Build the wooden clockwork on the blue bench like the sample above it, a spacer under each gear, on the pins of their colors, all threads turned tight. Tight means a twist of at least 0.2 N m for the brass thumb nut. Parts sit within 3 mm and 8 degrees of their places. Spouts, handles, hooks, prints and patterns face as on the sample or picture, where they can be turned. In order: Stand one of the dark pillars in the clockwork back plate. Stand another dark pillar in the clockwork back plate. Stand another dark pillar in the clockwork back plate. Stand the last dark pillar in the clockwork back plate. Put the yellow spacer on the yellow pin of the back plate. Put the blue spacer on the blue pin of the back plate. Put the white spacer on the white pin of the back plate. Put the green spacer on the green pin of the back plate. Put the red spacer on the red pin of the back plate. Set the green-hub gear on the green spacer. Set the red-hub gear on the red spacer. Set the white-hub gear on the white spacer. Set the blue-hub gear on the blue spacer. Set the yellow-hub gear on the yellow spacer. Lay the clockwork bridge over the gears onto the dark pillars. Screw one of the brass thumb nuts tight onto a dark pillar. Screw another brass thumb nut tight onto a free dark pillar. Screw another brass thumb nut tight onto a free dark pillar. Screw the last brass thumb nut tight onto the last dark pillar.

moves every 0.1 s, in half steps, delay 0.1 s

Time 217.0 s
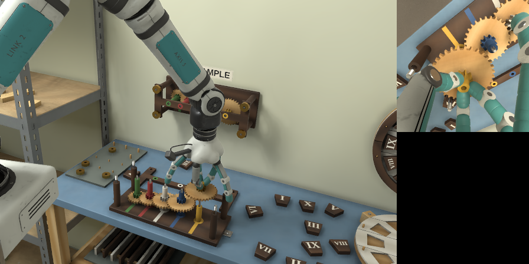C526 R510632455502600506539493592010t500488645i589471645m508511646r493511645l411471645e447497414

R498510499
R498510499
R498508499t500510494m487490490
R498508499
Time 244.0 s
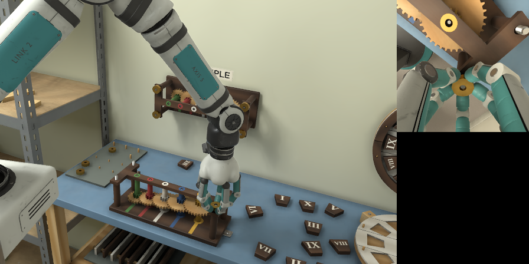C526 R519638438500600500581500441022t500481646i517494646m511515646r488516646l483494646e455501410

R499500502500604500500
R497498500500604500500
R497498500500604500500
R499500502500604500500
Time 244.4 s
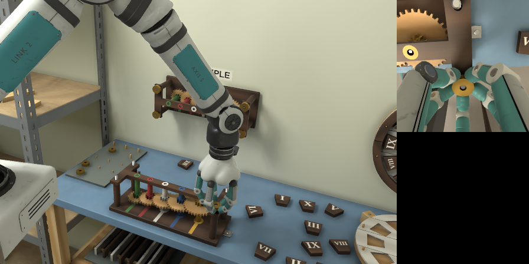C526 R519638439500600500505500400022t500481646i518494646m511515646r488516646l483495646e455501410

R497500500500604500500t500513493i484508490m490484490r510483489l519505489
R497500500500604500500t500504498i494503497m496494497r504494497l507502497
R497500500500596500500t500499500i500500501m500501500r499500500l499500500
R498500499500560500500i501500500r499500500
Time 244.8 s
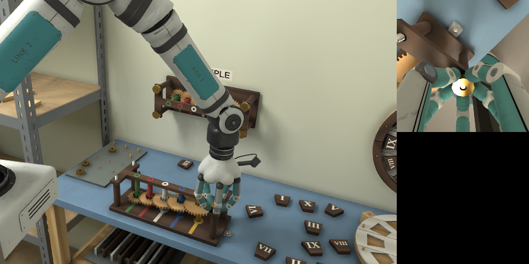C526 R519638439500600500432500427023t500481646i518494646m512515646r489516646l483495646e455502410

R498500499m500500499r499500500
Rt500499499m500500499l500499499
R497500500500500500500t500497499i502500499m501502499r498502499l498499499
Rt500494500i506499499m503505500r496504499l494497500
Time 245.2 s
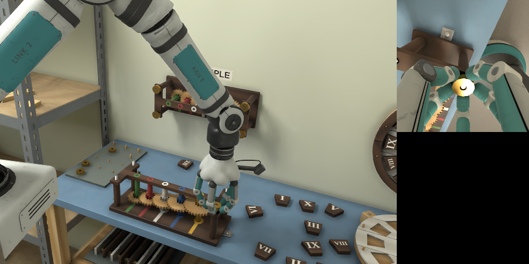C526 R520638439500600500415500447027t500479646i520493647m513517646r488518647l481494646e455502410

Ri507498500m504505501l494498501
R498498499500492500500i505499501m502503501
R498496499501456498500i502500501r500501501
R498496499501416498500
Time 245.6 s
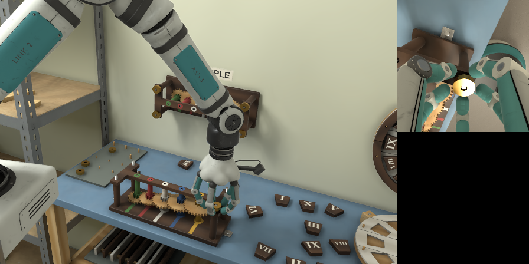C526 R519638439500600500415500447037t500474646i525492646m516521646r484521646l476492646e455502411

R498496499500400500500i499500500
R498496499500396500500
R498496499500396500500
R498496499500396500500
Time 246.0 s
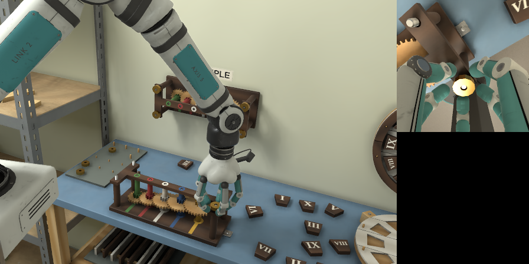C526 R520637439500600500472500404038t500473646i526492647m516522647r485522647l475492647e455501410

R498496499500396500500
R498496499501396498500
R498498499501396498500
R497498498500396500500
